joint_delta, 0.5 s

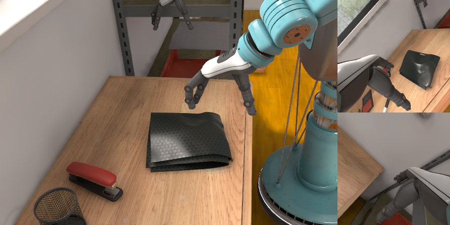R joints 87 5 -80 83 42 -88 75, 566 41 961, 0 0 -100, 100 0 0, 96, tips 15 -12 123, 21 106 124, 4 106 125. L joints 30 125 -50 110 -35 27 138, 370 529 1004, 0 0 -100, -98 19 0, 96, tips 15 12 123, 21 -105 124, 4 -106 125. Torso joints 282. Camera 333 1090 1411, 20 -78 -60, -98 -20 -8

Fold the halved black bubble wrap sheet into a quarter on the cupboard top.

done
